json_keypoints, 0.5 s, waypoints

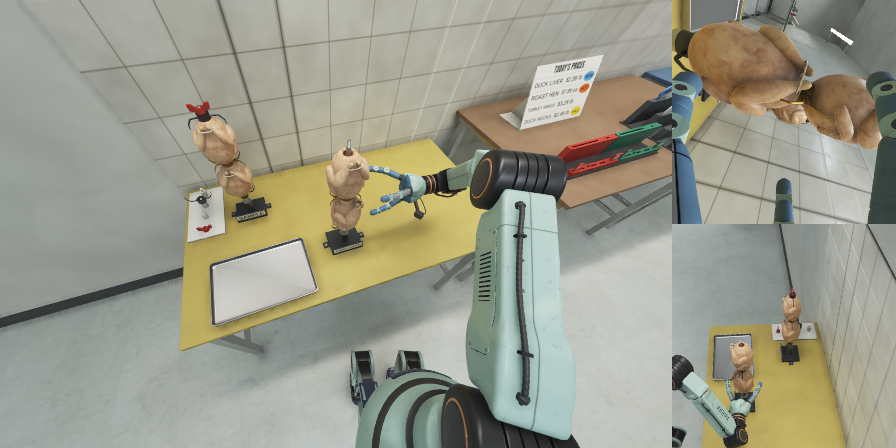R 507 87 238, -19 98 -2, 13 5 99, 142, tips 0 -82 147, 71 41 147, -71 41 146. Base. Head 0 56. Camera 46 210 754, 56 0 -83, 0 -100 0
{"arm": {"points": [530.8, -30.4, 240.5, 497.2, 83.2, 157.2, 517.7, 91.3, 317.8], "thumb": [0.0, -82.0, 146.9], "index": [71.4, 41.2, 146.8], "middle": [-71.1, 41.0, 146.4]}, "base": [0.0, 0.0, 0.000], "head": [0.000, 0.977]}

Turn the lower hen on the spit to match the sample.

{"arm": {"points": [507.9, -16.0, 163.6, 450.7, 99.8, 98.1, 513.5, 101.8, 247.6], "index": [71.5, 40.7, 146.8], "middle": [-71.5, 41.6, 146.3]}, "base": [-0.2, 0.1, 0.000]}
